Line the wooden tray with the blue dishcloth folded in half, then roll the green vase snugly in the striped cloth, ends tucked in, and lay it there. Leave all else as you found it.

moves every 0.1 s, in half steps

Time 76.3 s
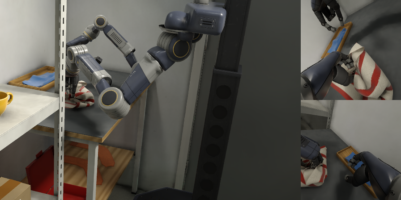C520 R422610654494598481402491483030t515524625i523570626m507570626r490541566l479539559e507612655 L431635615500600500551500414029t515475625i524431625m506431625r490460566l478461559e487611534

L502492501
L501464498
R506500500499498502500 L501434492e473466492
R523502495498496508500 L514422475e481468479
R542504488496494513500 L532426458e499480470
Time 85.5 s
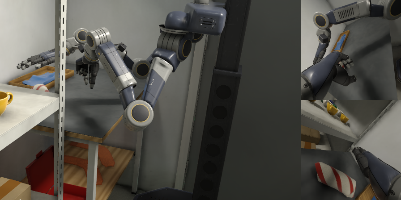C520 R406614597477596485420473447030t557603574i527643597m504653602r482645597l460623585e505605638 L457608575498600504544505410028t515475625i524431625m506432625r490460566l478461559e508612514

Rt521471519i497486514m500488511r501494506l501499502
Rt516440537i495472523m500471520r503485513l503496506
Rt485415545i495471520m500465519r504476517l507489512
Rt446414531i497481511m500469511r504470517l509488512
Rt446441512i499488505m500482504r503479511l508487510
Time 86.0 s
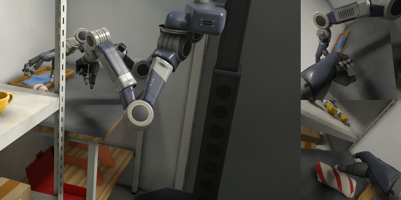C520 R406614596477596485420473447080t551519624i521611622m504616624r486620616l467613596e505605638 L457608575498600504544505410028t515475625i524431625m506432625r490460566l478461559e508612514

Rt469469499m500491501r501487505
Rt491488497l502497502
R501502503t494496499l501498502
R503522503503500497500m500499500l501497502
R503544505504500493500l501498501
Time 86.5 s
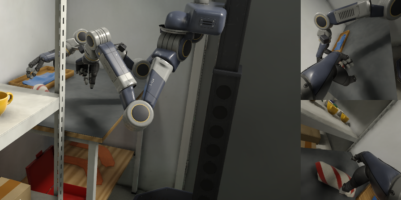C520 R406616597478597486420474446096t516488623i521601626m504607625r487607621l472604602e505605638 L458608575498600504544505410028t515475625i524431625m506432625r490460566l478461559e508612514

R501552504504500493500l500501500
R501550503504500495500l500501500
R500546500l500501500
R499544497
R499542497500500500500
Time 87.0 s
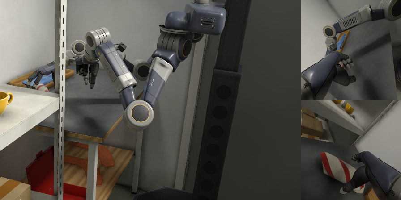C520 R406631597482598489419479446096t515488623i521601626m504606625r487607621l472604602e506607639 L457608575498600504544505410028t515475625i524431625m506432625r490460566l478461559e508612514

R499536497
R500522500
hold
hold
Rt500508501i500499500m500496500r500495500l500497502
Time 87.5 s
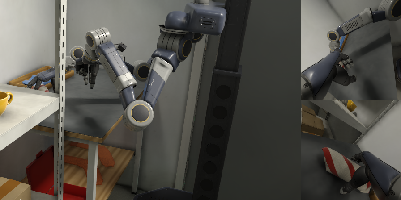C520 R405636596483598489419479446096t515488623i521601626m504606625r487607621l472604602e507608640 L457608575498600504544505410028t515475625i524431625m506432625r490460566l478461559e508612514

Rt500509501i500498500m500490500r500494500l500493504
Rt500508501m500495500r500494500
Rm500495500r500494500
Rt500501500m500497500
hold
Rt500503500i500507498m500499500
Rt500511501i500502499m500498500
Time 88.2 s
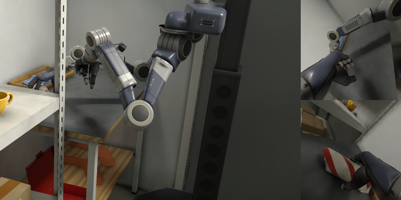C520 R405636596483598489419479446083t515498624i521595627m504596625r487597621l472597606e507608640 L457608575498600504544505410028t515475625i524431625m506432625r490460566l478461559e508612514

Rt500503500i500501498m500496500r500496500l501496502
Rt500504500i500496499m500490500r500494500l501491503
Rt500502499i501495498m500495500r500494500l500494502
Ri500492499m500495500r500494500l500496501
Rt500501500i500501500m500499500r500495500
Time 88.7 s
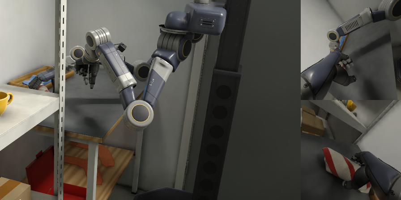C520 R405636596483598489419479446069t515506624i521591626m504589625r487590621l472590609e507608640 L457608575498600504544505410028t515475625i524431625m506432625r490460566l478461559e508612514

Rt500509500i500498500m500495499r500494500l500496501
Rt500504500i500496500m500497500l500495500
Rt500511500i500489500m500489500r500495500l500494500
Rt500504500i500489500r500495500l500496500
Rt499500500i500490500m500495500r500495500l500495500
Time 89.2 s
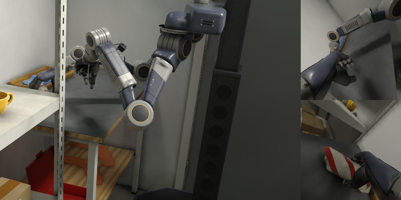C520 R405636596483598489419479446058t516509625i521582626m504583626r487583621l472583609e507608640 L457608575498600504544505410028t515475625i524431625m506432625r490460566l478461559e508612514

Rt500510499i500498499m500498499r500495500l500497500
Rt501523498i500494499m500496499
Rt501532495i500490498m500494498
Ri500488499m500492499l500499500
hold
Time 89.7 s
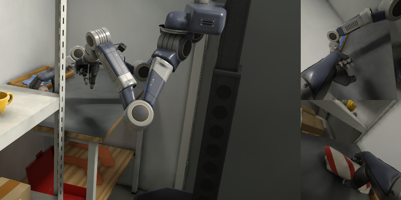C520 R405636596483598489419479446057t517510624i521581625m504582625r487582621l472580609e507608640 L457608575498600504544505410028t515475625i524431625m506432625r490460566l478461559e508612514

Ri500487499
Rt500529495l500498500
Rm500491498
Ri500486498
L501498503
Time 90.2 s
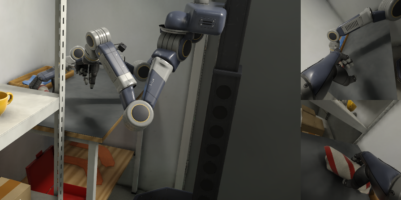C520 R405636596483598489419479446056t517511624i521582625m504582625r487582622l472580609e507608640 L457608575498600504544505410028t515475625i524431625m506432625r490460566l478461559e508612514

Rt500530495
hold
hold
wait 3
R502494501
R501468503
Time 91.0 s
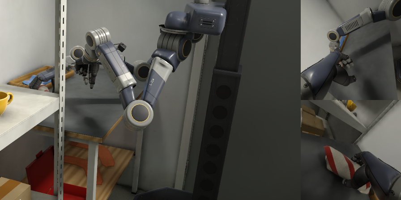C520 R405636596483598489419479446056t517510625i521582625m504582625r487581621l472579609e507607639 L457608575498600504544505410028t515475625i524431625m506432625r490460566l478461559e508612514

R501440504e491484489
R500426513497506503500
R500424519497510503500
R498430527496512505500
R495438530498514506500
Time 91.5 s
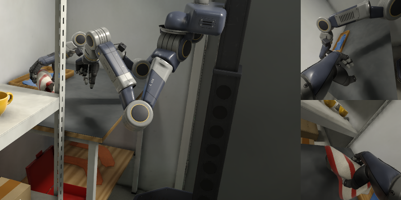C520 R404618600479597488416476451056t518510625i521582625m504582625r487581621l472579609e505605638 L457608575498600504544505410028t515475625i524431625m506432625r490460566l478461559e508612514

R498464520499510504500
R500486506
hold
hold
hold
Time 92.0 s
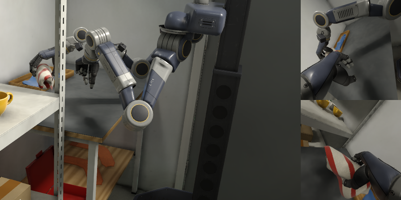C520 R403614602477597488414474455056t518510625i521582625m504582625r487581621l472579609e504604638 L457608575498600504544505410028t515475625i524431625m506432625r490460566l478461559e508612514

hold
hold
hold
hold
R504496501
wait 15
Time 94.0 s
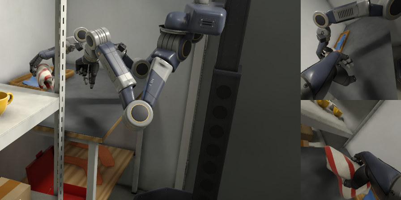C520 R403614602477597488414474455056t518510625i521582625m504582625r487581621l472579609e504604638 L457608575498600504544505410028t515475625i524431625m506432625r490460566l478461559e508612514

hold
hold
hold
hold
hold
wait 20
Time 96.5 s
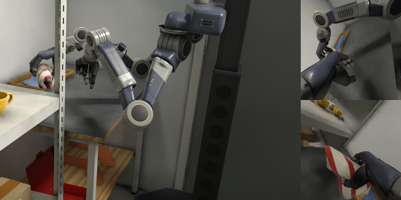C520 R403614602477597488414474455056t518511625i521582625m504582625r487581621l472579609e504604638 L457608575498600504544505410028t515475625i524431625m506432625r490460566l478461559e508612514

hold
hold
hold
hold
hold
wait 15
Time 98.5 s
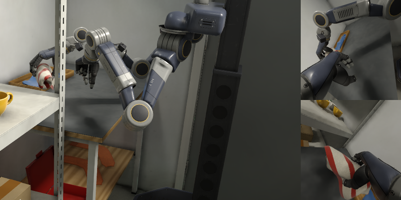C520 R403614602477597488414474455056t518511625i521582625m504582625r487581621l472579609e504604638 L457608575498600504544505410028t515475625i524431625m506432625r490460566l478461559e508612514

hold
hold
hold
hold
hold
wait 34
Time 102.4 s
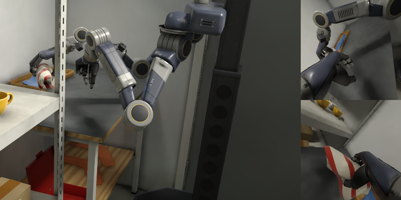C520 R403614602477597488414474455056t518511625i521582625m504582625r487581622l472579609e504604638 L457608575498600504544505410028t515475625i524431625m506432625r490460566l478461559e508612514

hold
hold
hold
hold
hold
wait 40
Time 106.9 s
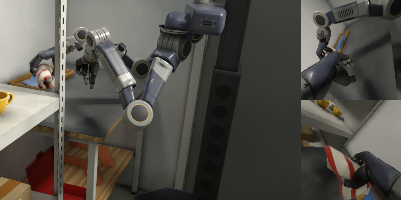C520 R403614602477597488414474455056t517511625i521582625m504582625r487581622l472579609e504604638 L457608575498600504544505410028t515475625i524431625m506432625r490460566l478461559e508612514

hold
hold
hold
hold
hold
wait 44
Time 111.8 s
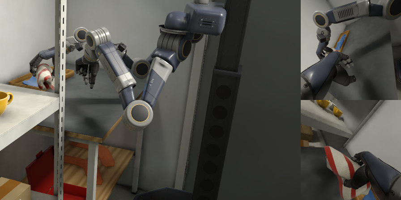C520 R403614602477597488414474455057t517511625i521582625m504582625r487581622l472579609e504604638 L457608575498600504544505410028t515475625i524431625m506432625r490460566l478461559e508612514

hold
hold
hold
hold
hold
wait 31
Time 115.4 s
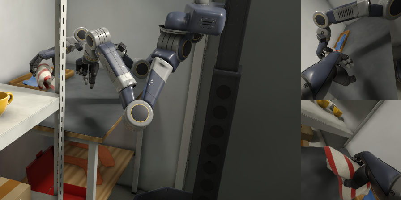C520 R403614602477597488414474455057t517511625i521582625m504582625r487581622l472579609e504604638 L457608575498600504544505410028t515475625i524431625m506432625r490460566l478461559e508612514

hold
hold
hold
hold
hold
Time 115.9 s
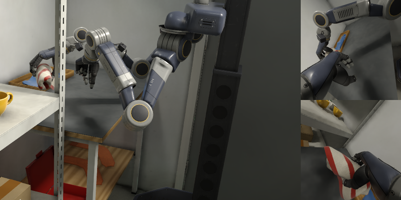C520 R403614602477597488414474455057t517511625i521582625m504582625r487581622l472579609e504604638 L457608575498600504544505410028t515475625i524431625m506432625r490460566l478461559e508612514

hold
hold
hold
hold
hold
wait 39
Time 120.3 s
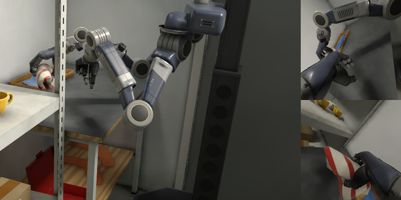C520 R403614602477597488414474455057t517511625i521582625m504582625r487581622l472579609e504604638 L457608575498600504544505410028t515475625i524431625m506432625r490460566l478461559e508612514

hold
hold
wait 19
R500496506499500502500
R490492532498508508500
R476490562496518513500
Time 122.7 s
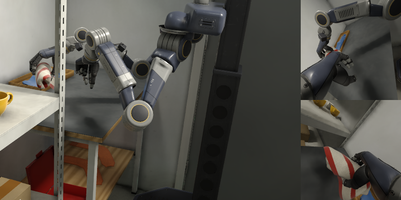C520 R401613607473596488413471459057t517511625i521582625m504582625r487581622l472579609e505605639 L457608575498600504544505410028t515475625i524431625m506432625r490460566l478461559e508612514

R469488576495522517500
R468488582495522517500
R466486581496522520500
R466488581496524520500
R466488580496524520500
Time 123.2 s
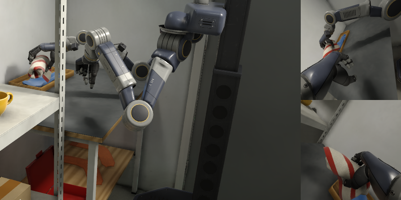C520 R390610629455589492413454480057t517511625i521582625m504582625r487581622l472579609e506609645 L457608575498600504544505410028t515475625i524431625m506432625r490460566l478461559e508612514

R468488580496524520500
R469490583496524520500
R469490583498524520500
R473492584499524523500
R478496583498522525500
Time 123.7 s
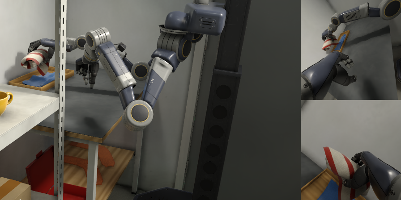C520 R381608650439579501421439499056t517511625i521582625m504582625r487581622l472579609e506610649 L457608575498600504544505410028t515475625i524431625m506432625r490460566l478461559e508612514

R480498584500522525500
R482498584502522526500
R484500583503522524500
R485500573503520522500
R492498539502512513500
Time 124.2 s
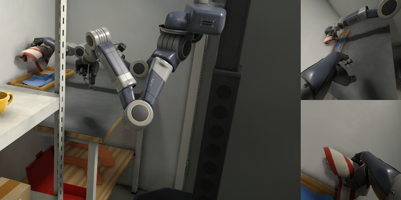C520 R374608674424562516439422513056t517511625i521582625m504582625r487581622l472579609e505609649 L457608576498600504544505410028t515475625i524431625m506432625r490460566l478461559e508612514

R501496511
hold
hold
hold
hold
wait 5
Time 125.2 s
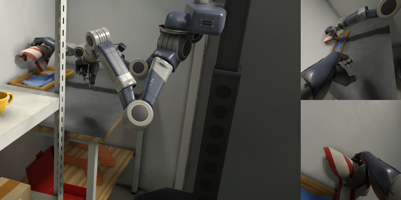C520 R374608674423562517439422513056t517511625i521582625m504582625r487581622l472579609e505608648 L457608575498600504544505410028t515475625i524431625m506432625r490460566l478461559e508612514

hold
hold
hold
hold
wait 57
R508520507
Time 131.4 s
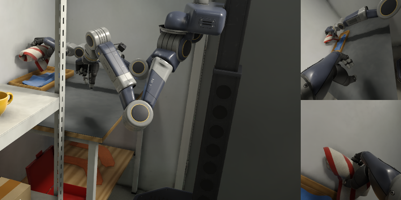C520 R374608674423562517440421513056t518511625i521582625m504582625r487581622l472579609e505608648 L457608575498600504544505410028t515475625i524431625m506432625r490460566l478461559e508612514

R513542511
R525548506499500497500
R535538501499500496500
R539536498499500491500
R537534497496500486500
